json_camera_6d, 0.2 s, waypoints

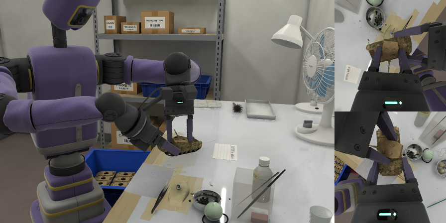R 3 83 696, 68 52 51, 46 25 -85, 50. L 31 62 705, 3 100 -7, -99 3 -10, 37. Camera 397, 0 -96 -28
{"right": {"position": [0.003, 0.083, 0.696], "rotation": [0.569, -0.819, 0.068, 0.457, 0.247, -0.855], "gripper": 0.050}, "left": {"position": [0.031, 0.062, 0.705], "rotation": [0.095, -0.075, -0.993, -0.995, 0.026, -0.097], "gripper": 0.037}}

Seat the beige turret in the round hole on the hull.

{"right": {"position": [0.004, 0.085, 0.697], "rotation": [0.578, -0.814, 0.061, 0.443, 0.249, -0.861], "gripper": 0.045}, "left": {"position": [0.031, 0.062, 0.705], "rotation": [0.096, -0.076, -0.992, -0.995, 0.027, -0.098], "gripper": 0.033}}
